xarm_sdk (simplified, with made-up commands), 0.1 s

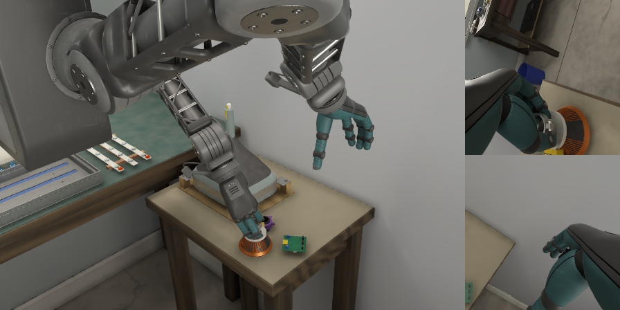R 399 -363 295, 0 0 -100, 100 0 0, 96, tips 15 -12 123, 21 106 124, 4 106 125, -13 107 122. L 330 -192 60, 41 -11 -90, 48 87 11, 20, tips 15 -24 125, 23 -57 123, 6 -61 124, -10 -43 56. Base. Camera -241 -804 714, 57 67 -48, 74 -67 -6
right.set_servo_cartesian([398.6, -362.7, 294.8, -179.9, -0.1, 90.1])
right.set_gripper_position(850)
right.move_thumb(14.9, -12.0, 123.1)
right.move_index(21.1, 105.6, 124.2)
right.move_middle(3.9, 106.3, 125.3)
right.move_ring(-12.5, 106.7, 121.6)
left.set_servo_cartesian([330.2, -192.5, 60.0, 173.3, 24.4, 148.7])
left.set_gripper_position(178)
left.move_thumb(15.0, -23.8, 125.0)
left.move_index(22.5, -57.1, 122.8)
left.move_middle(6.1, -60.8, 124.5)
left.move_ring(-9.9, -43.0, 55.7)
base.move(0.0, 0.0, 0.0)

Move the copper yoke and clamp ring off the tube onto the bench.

right.set_servo_cartesian([398.2, -362.9, 294.8, -179.9, -0.1, 90.1])
left.set_servo_cartesian([330.3, -192.4, 59.0, 173.0, 24.4, 148.7])
left.set_gripper_position(59)
left.move_thumb(15.0, -22.8, 125.0)
left.move_index(22.4, -55.6, 122.9)
left.move_middle(5.1, -60.8, 124.5)
left.move_ring(-9.9, -43.1, 55.8)
base.move(0.1, 0.0, 0.0)
